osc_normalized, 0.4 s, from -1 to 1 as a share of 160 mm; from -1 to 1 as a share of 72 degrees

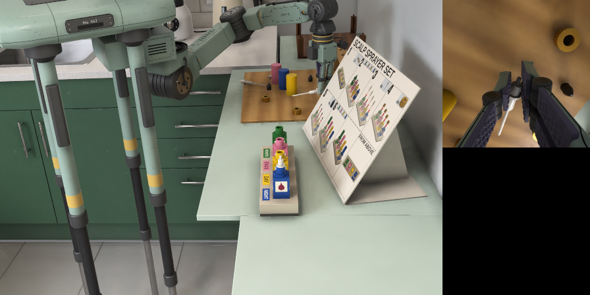R 675 -166 958, 1 -1 -100, -4 -100 1, 11. Base. Camera -245 -1577 1585, 33 83 -44, 91 -40 -7

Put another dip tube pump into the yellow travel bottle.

[-0.381, -0.283, 0.260, -0.130, -0.092, -0.073, 1.00, 0.000, 0.000, 0.000]
